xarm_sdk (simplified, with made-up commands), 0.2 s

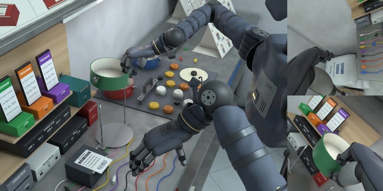R 522 -292 290, 39 1 -92, 92 2 39, 0, tips 15 36 124, 22 50 126, 4 51 124, -13 55 121, -27 67 109. L 475 270 374, 0 0 -100, -100 0 0, 96, tips 15 12 123, 21 -106 124, 4 -106 125, -13 -107 122, -28 -104 102. Base. Camera 575 861 973, -8 -82 -56, -100 8 2
right.set_servo_cartesian([522.4, -292.0, 289.5, 157.1, 0.2, 91.3])
right.set_gripper_position(0)
right.move_thumb(15.3, 36.1, 124.3)
right.move_index(21.6, 50.5, 125.6)
right.move_middle(3.9, 51.0, 123.8)
right.move_ring(-12.8, 54.6, 121.4)
right.move_little(-27.4, 67.4, 109.5)
left.set_servo_cartesian([475.4, 270.1, 374.4, 179.9, 0.0, -90.0])
left.set_gripper_position(850)
left.move_thumb(15.1, 12.0, 123.1)
left.move_index(21.1, -105.7, 124.2)
left.move_middle(4.0, -106.2, 125.3)
left.move_ring(-12.5, -106.9, 121.5)
left.move_little(-28.1, -104.4, 102.2)
base.move(0.0, 0.0, 0.0)

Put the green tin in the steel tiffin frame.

right.set_servo_cartesian([514.7, -273.3, 281.4, 156.7, -0.1, 94.3])
right.move_thumb(17.2, 55.2, 117.3)
right.move_index(20.2, 40.2, 121.5)
right.move_middle(4.1, 49.0, 122.8)
right.move_ring(-12.5, 52.3, 120.4)
right.move_little(-27.0, 67.2, 109.4)
left.set_servo_cartesian([475.1, 270.1, 374.5, 179.9, 0.0, -90.0])
